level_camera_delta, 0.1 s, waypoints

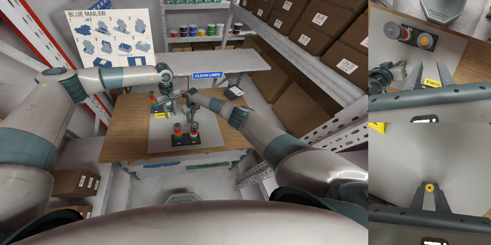R 47 774 582, 0 100 0, 88 0 47, 24. L -78 563 463, 4 100 -7, -85 0 -53, 40. Base. Head -5 54. Camera 799, 0 81 58, 100 0 0

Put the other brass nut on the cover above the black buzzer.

R500490500501500500494 L492497506497476497500 B500500500 E498500
